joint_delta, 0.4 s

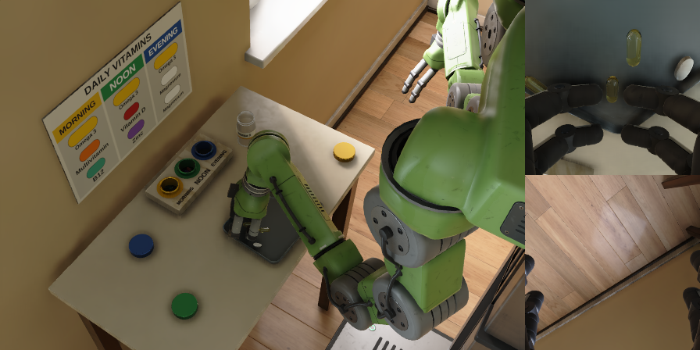R joints 62 -16 58 56 138 122 21, 269 -550 -8, 0 0 -100, 57 82 0, 126, tips 18 -74 147, 18 74 147, -18 74 147, -18 -74 147. L joints -23 -14 33 91 124 126 98, 449 90 11, 20 12 -97, -52 85 0, 15, tips 18 15 130, 18 -15 130, -18 -15 130, -18 15 130. Torso joints 753. Base. Camera 17 667 1144, 33 -50 -80, -84 -54 0

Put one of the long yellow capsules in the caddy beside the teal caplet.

Rr500500500 L497500490501507482514501t500500500i500500500m500501500r500500500 B500500500
